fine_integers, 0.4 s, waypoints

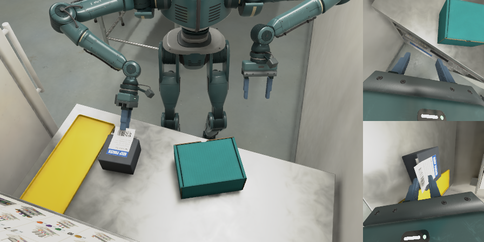R 515 -281 101, 75 -16 -64, 63 -14 77, 24. L 457 195 193, 49 -1 -87, -1 -100 0, 66. Base. Camera 1169 -76 1005, -60 0 -80, 2 100 -1
51550,-28062,10071,18516,14845,6959,2419,45673,19546,19264,30316,-65,8009,6572,0,0,0

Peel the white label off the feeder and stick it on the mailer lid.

51890,-28166,9980,18373,14851,7006,1658,45781,19505,19233,30324,-67,7993,6572,-29,20,-4
